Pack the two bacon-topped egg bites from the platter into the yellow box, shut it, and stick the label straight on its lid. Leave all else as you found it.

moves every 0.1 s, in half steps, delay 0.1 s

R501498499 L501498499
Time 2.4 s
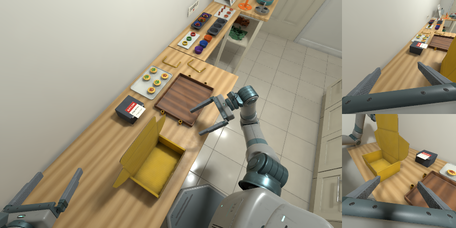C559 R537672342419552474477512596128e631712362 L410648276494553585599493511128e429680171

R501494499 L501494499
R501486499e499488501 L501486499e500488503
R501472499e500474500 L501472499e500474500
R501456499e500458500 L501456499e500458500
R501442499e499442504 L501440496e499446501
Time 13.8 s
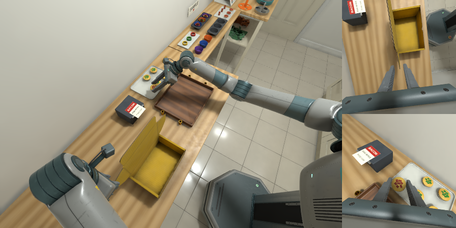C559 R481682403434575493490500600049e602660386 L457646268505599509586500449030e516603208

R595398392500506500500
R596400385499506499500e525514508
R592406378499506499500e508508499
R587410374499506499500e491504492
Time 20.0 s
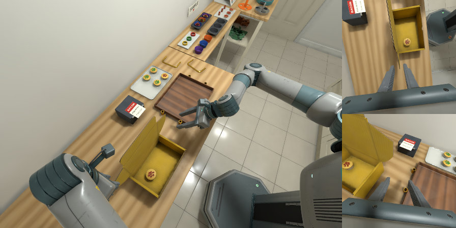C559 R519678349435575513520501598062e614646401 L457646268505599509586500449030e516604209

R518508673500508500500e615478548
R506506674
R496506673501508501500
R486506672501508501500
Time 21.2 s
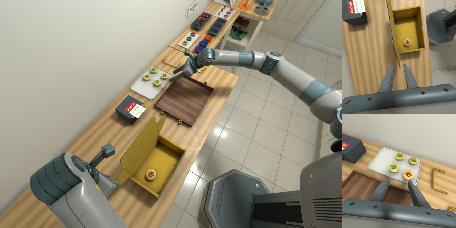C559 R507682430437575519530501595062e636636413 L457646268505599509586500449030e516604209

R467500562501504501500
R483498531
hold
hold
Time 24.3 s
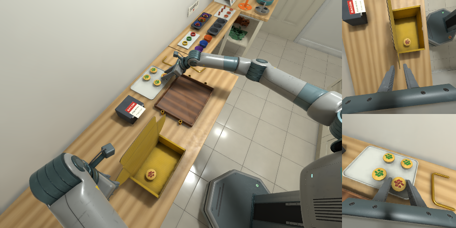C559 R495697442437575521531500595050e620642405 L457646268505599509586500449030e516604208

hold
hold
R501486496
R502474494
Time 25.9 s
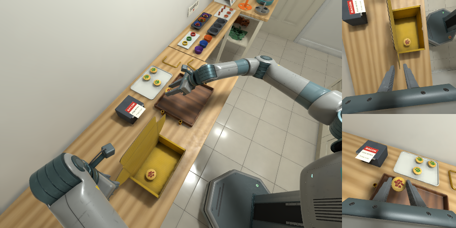C559 R503675391437575521532500595049e624639408 L457646268505599509586500449030e516604209

R531454327
R529456325
R525460324
R522464324
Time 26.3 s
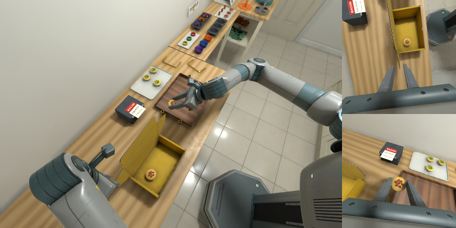C559 R508669364437575521531500595049e615640404 L457646268505599509586500449030e516604209

R512472324e380504418
R502482323e376480414
R484500328e375462408
R467518335e380442407
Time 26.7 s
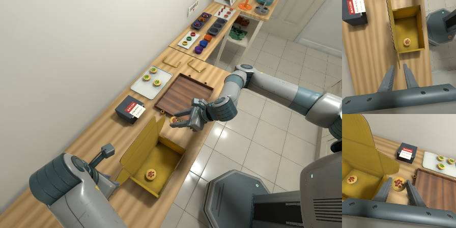C559 R510665336437575521532500595049e597640392 L457646268505599509586500449030e516603209

R450542351e392456402
R437562369e409488398
R435582392
R444596416
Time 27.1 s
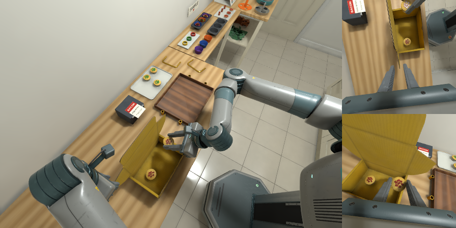C559 R501672313437575521532500595049e579633377 L457646268505599509586500449030e516604209

R463604443
R481604464
R495592482
R501576493
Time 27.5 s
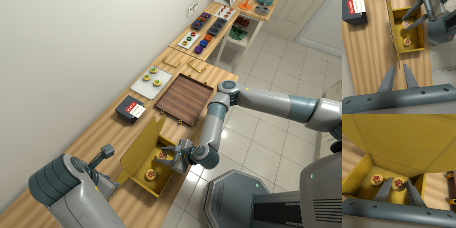C559 R495688303437575521532500595049e574641366 L457646268505599509586500449030e516604209

R501552499
R503534500500500500500
hold
hold
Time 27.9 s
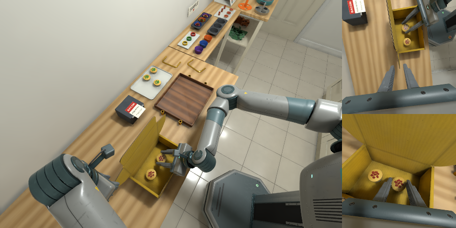C559 R495696303437575521531500595049e576648364 L457646268505599509586500449030e516604208

hold
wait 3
R504500504
hold
R504502504
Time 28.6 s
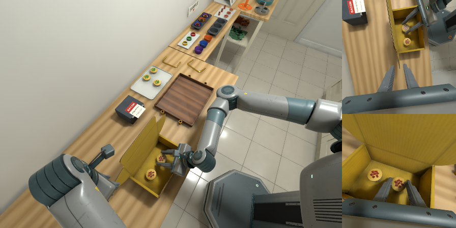C559 R495697303437575521531500595049e576648364 L457646268505599509586500449030e516604209

hold
hold
R503502503500500500510 L504498498
R503500503
R501486501
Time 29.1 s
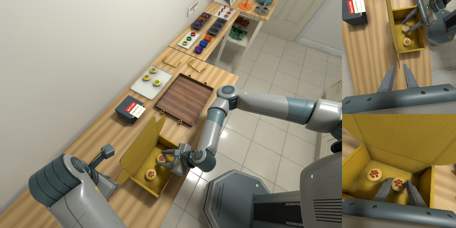C559 R495697303437575521531500595059e576649365 L457646268505599509586500449030e516604209

R501466499
R503436500e486460504
R506410500
R509390505501494496500
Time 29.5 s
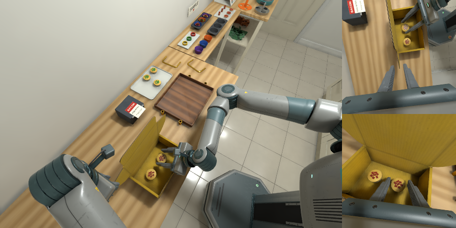C559 R495694303437575521532500595059e576647365 L457646268505599509586500449030e516604208

R516384515502488491471
R526394534506472484500
R539410553509458478500
R547426568510444474500
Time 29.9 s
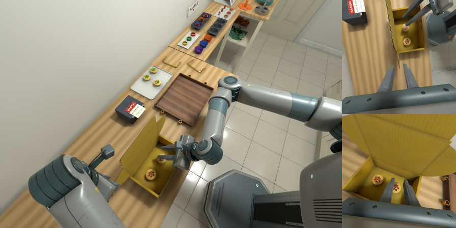C559 R497677305439577518526498597030e574635369 L457646268505599509586500449030e516604208

R552434580510434471500
R552440586508428470500
R552442589507424471500
R548442588504424474500 L504498498
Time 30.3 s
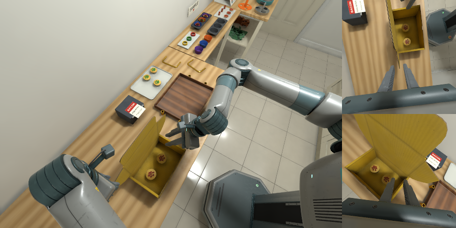C559 R504666317447585504492490599030e584623385 L457646268505599509586500449030e516604208

R541440590501422477500
R525440589497420482500 L504498498
R508442587496420486500
R483448576494422489500
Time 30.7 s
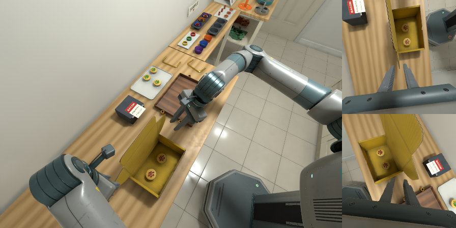C559 R511657332462591486451492587030e597616397 L457646268505599509586500449030e516604208

R463458563494426492500
R454468542494440495500
R459480525496454496500
R475488510
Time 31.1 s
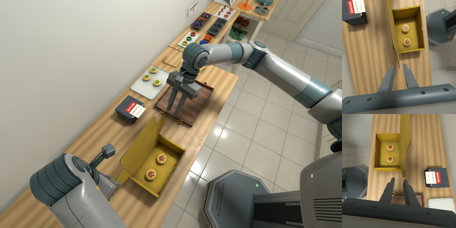C559 R506650343476592470421499561030e596613397 L457646268505599509586500449030e516604208

R489494504500486500500
hold
hold
hold
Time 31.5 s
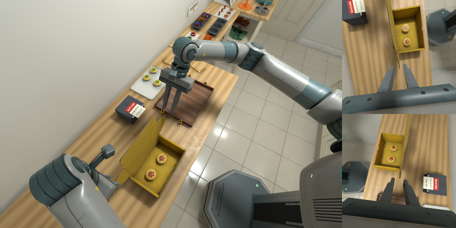C559 R503649345481592466414501551030e593612394 L457646268505599509586500449030e516604208

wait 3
R503498497
R501498496
hold
hold
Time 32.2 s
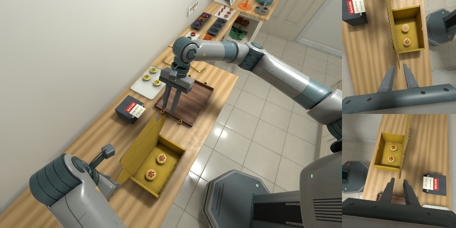C559 R503649344480592466414500551030e593612394 L457646268505599509586500449030e516604208

hold
hold
R501504496 L504506498
R498514493 L504516501
R492534485 L506532502
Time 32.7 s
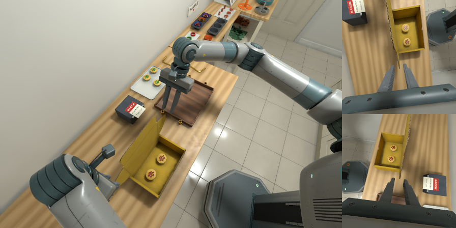C559 R502649344480592466414500551030e593612394 L457646268505599509586500449030e516604208

R486554480 L506546505
R484568475 L506556505
R484570473 L507560504499500499500
R489556477 L506550502
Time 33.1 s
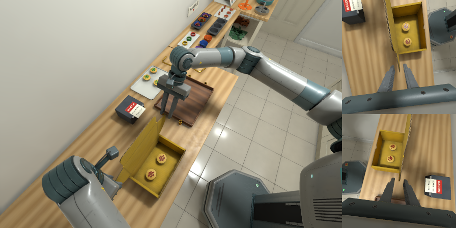C559 R500658341481592467414500551030e591616393 L458654269505599509586500449030e515608207

R493540483500500503494 L506536502500500500494
R498522490 L506520500
R501510493500500500494 L504508498500500500494
hold
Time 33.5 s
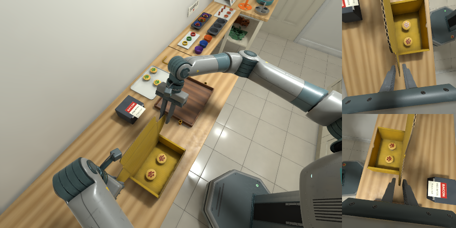C559 R499665339480592466414500551017e590620392 L458660270505599509586500449018e515612207

R501498499500500500494 L501500499500500500494
hold
R503498500500500500496 L503498500500500500496
hold
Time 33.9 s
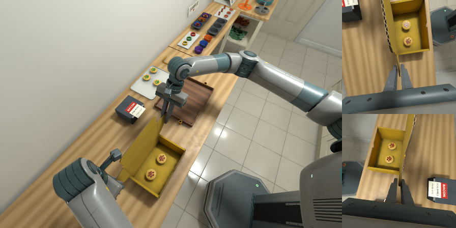C559 R499665339480592466414500551005e590620391 L458660269506599509586500449006e515612207

R501498499500500500497 L504498498500500500497
hold
R501498499500502500500 L504498498500498500500
R507498495500510500500 L508498497500490500500
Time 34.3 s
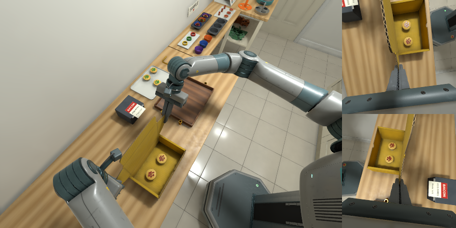C559 R499665339480592466414500551002e590620391 L458660269505599509586500449003e515612207

R509498492500520500500 L512498495500480500500
R518498486501540501504 L519498493500462500500
R521498479501556501500 L526498491500444500500
R525498472500570500500 L532498491501430499500
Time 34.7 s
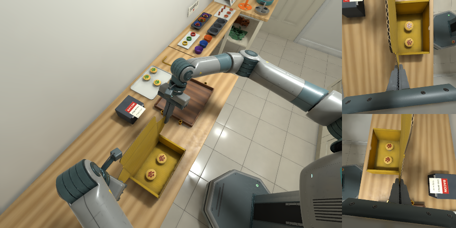C559 R500665338476592469421500562002e592620393 L459660269504599509592500460003e515613204

R526498467500578500500 L536498492501422499500
R523498462500582500500 L538498496501418499500e499506465
R520498459500584500500 L540498500501416499500e500504470
R516498458500584500500 L541498505500414500500e500502479
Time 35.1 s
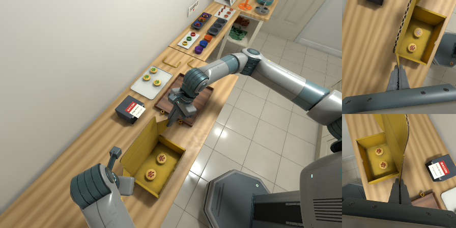C559 R504665333465592482454500589002e595620395 L464660268500599510600500501003e515616197

R512498457500584500500 L540496509499414499500
R507498456500584500500 L538498512501414499500
R502498456500584500500 L535498518501416499500e499488501
R496498456500584500500e429492429 L532498521500416500500
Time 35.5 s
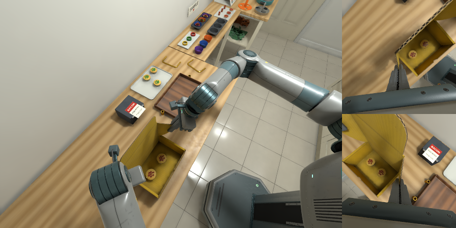C559 R505665327461592500499500600002e589619390 L470660269495599509589500546003e515617193

R493498456500582500500e429492424 L530498521500418500500
R493502459500574506500e434498423 L530500521504424504500
R496506465505564512500e446502434 L529504515508436509500
R505514470511546523500 L530510505515454519500
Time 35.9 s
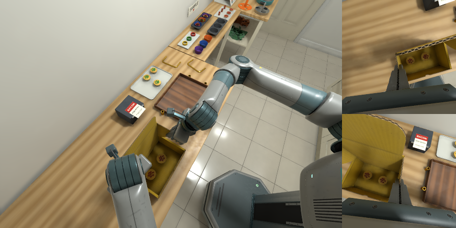C559 R504665321463591517541500591002e578618379 L474660273490599507560500580003e515615193

R514520475517528532500e477504469 L531518495520472529500
R519526482522514538500e488498484 L533524487525486535500
R522530485525504541500e488486484 L533528484526494539500
R522534487527500542500e485474481 L532532483527500542500
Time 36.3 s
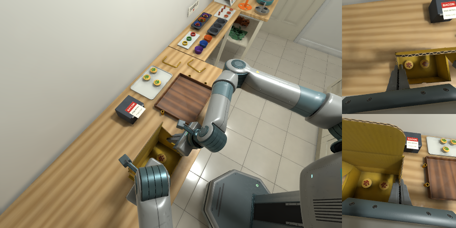C559 R506668317451581531555501583002e574618373 L479663272473595515547499588003e516620184

R522536490527498542500 L529534483525504544500
R519538493528496541500 L525536484524506542500
R517536496528494538500e470474455 L523536486522506541500
R514530499523494531500e469464451 L519530490518506534500e527542454
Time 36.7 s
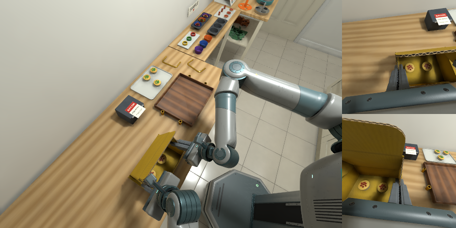C559 R509674315433562541553502585003e571616370 L482669269451582528548499588003e521630169

R511522499518496522500e473462458 L515520492513506525500e524538457
Re484486473
hold
R503502503501500501500
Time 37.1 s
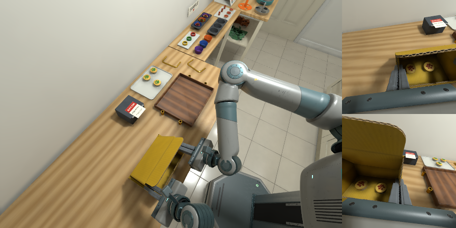C559 R510677315425549544551500586002e567612363 L484673268441572535551500586003e525637161

L504498501500500500500
hold
hold
L504498501500500500514
hold
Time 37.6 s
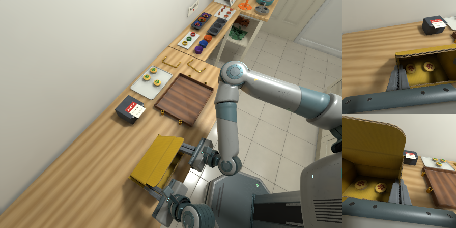C559 R510677315424548544551500586002e567612363 L484673268440572535551500586003e526637161

hold
hold
L503496500
L507490498
L515480492
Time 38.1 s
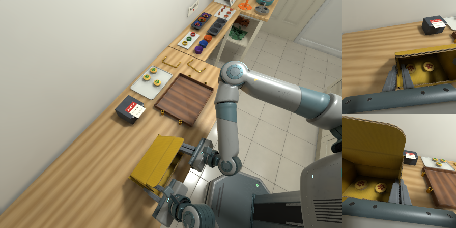C559 R510677315424548544551500586002e567612363 L485673268440572535551500586017e526637161

L527458481497506497500
L536438471494514495500
L537416455485530490500
L529402443479546484500
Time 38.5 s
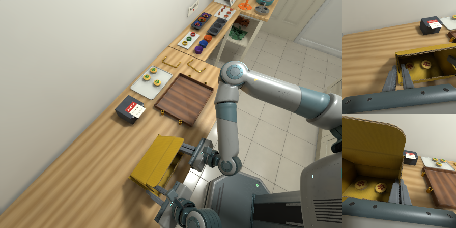C559 R510677315424548544551500586002e567612363 L489666265443574536554500584017e526634158

L512392436476564479500
L492388437477576474540
L476392460480584474540
L469398496487588475540
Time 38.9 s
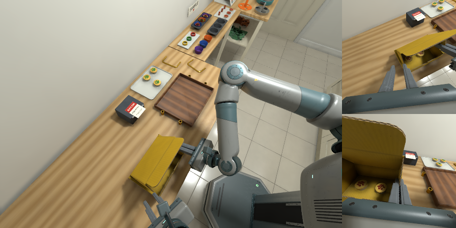C559 R510677315424548544551500586002e567612363 L489650255465584541579503561042e528620148

L469410550491592476539
L473422594497594476500
L485444626501594477500
L497466639506590478500
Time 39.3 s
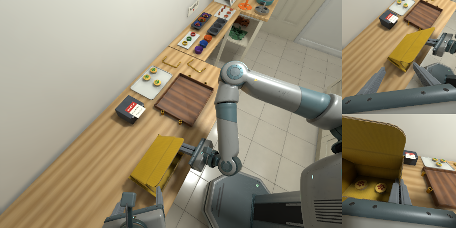C559 R510677315424548545551500586002e567612363 L484637262499589546598492516096e523611158

L514496644512586481500
L528520643514580481500
L542540628515566484500
L552550607512550487500
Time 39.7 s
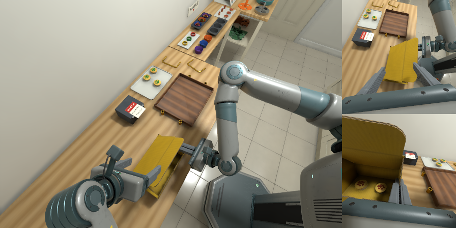C559 R510677315424548545551500586002e567612363 L485636284532584544593481469096e515609189

L555550570508532488500
L553548536502518491500
L547548507499508492500
L539548492498502493500
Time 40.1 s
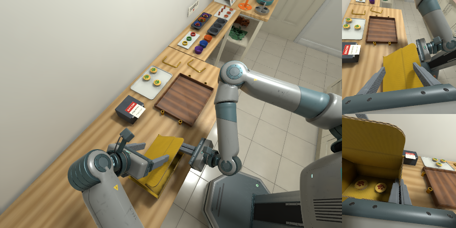C559 R510677315424548544551500586002e567612362 L493644295545580540584476452096e515614205

L529550488497500492500
L522554490495498493500
L512556495495498493500
L506558500496498496500
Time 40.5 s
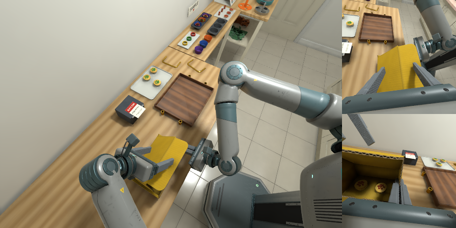C559 R510678315424548544551500586002e567612363 L498651293550578538583471452096e515619203

L497558503496500496500
L491554508497500495500
L486550509495500493500
L484544509494498492495
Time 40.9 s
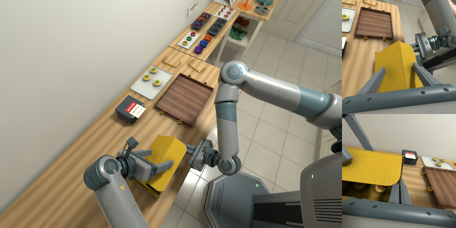C559 R510678315424548544551500586002e567612363 L497659294553577536581466452096e516624206

L484538509494498492500
L485530511494498492500
L488526508494498495500
L492524506494498495500
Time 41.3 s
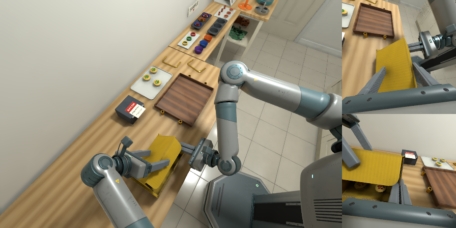C559 R510678315425548545551500586002e567612363 L494664295557574534579460453092e517624213

hold
hold
hold
hold
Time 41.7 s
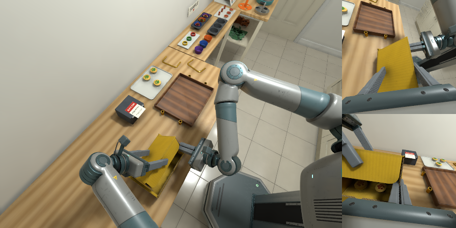C559 R510678315425548545551500586002e567612363 L493665296559574533578459454092e517624217

hold
R501496499500500500514
hold
hold
hold
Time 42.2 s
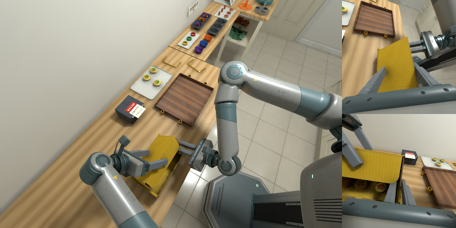C559 R510678315425548545551500586016e567612363 L493665296559574533578459454092e517624217

R507498495e499494501
R516496491e494488489
R534494482e489472477
R555490477e482458463
R573484484e482436457
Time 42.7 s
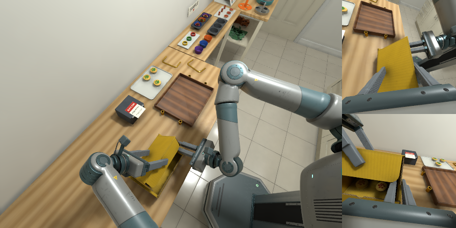C559 R512677314425548545551500586016e566610361 L493665296558574533579459454092e517624217

R584478508e493428475
R576474538503500497500e509426505 L504510498499500501500
R555476567509496492500 L505512497499500504500
R522482584519488485518 L508518497504500511500
